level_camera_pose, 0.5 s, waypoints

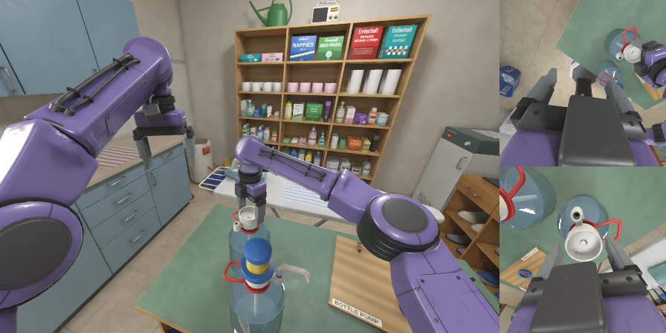R 1 393 462, 0 100 0, -61 0 79, 82. L -196 191 412, 0 100 0, 99 0 12, 94. Base. Camera 639, 0 44 90, 100 0 0
R500598366500600500439500579082 L451548353500600500599500512094 B500500500

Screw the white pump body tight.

R500598366500600500401500490082
